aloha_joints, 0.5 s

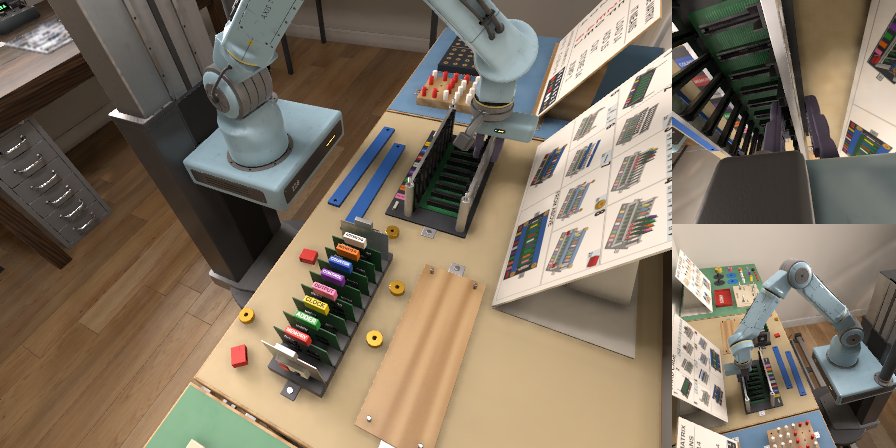R joints 11 37 26 103 -35 52 -77, 565 65 76, -1 0 -100, 100 -1 -1, 21. Torso joints 460. Base. Camera 629 -546 567, -37 53 -76, 88 46 -11
[0.185, 0.653, 0.446, 1.794, -0.613, 0.914, -1.350, 0.29, 0.460, 0.000, 0.000, 0.000]

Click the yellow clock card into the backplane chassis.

[0.204, 0.601, 0.466, 1.786, -0.601, 0.981, -1.392, 0.28, 0.460, 0.000, 0.000, 0.000]
